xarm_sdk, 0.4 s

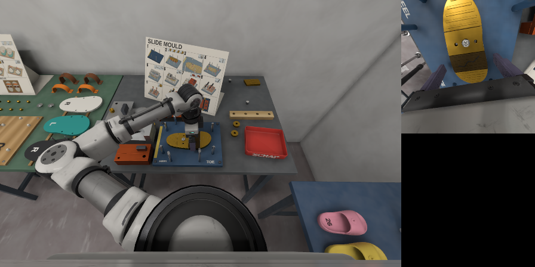R 634 36 39, 0 0 -100, 100 7 0, 110. Base. Head 0 54. Camera 243 0 608, 58 0 -81, 0 -100 0
arm.set_servo_cartesian([634.1, 35.8, 39.1, 179.8, -0.2, 93.8])
arm.set_gripper_position(849)
base.move(0.0, 0.0, 0.0)
head.move(0.1, 54.4)

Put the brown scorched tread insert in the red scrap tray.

arm.set_servo_cartesian([633.8, 35.7, 16.5, 179.7, -0.2, 93.7])
base.move(-0.1, 0.2, 0.0)
head.move(-0.1, 54.3)
